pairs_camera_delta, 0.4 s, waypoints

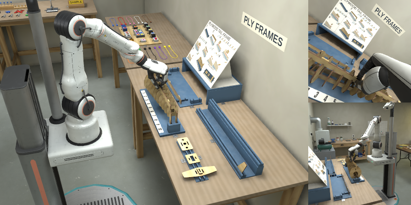R 30 -95 1704, 11 82 57, 98 -18 8, 0, tips 21 57 176, 23 76 178, 9 64 89, -14 61 80, -31 59 72. Base. Camera 1051, 0 -83 -56

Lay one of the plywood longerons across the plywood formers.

position x=+0 y=+7 z=+5 thumb thumb_x=+1 thumb_y=+14 thumb_z=-4 index index_x=+2 index_y=-13 index_z=-5 middle middle_x=+0 middle_y=+0 middle_z=+0 ring ring_x=+0 ring_y=+0 ring_z=+0 little little_x=+1 little_y=-1 little_z=+0 | base forward=+0 left=+0 turn_left=+0.0
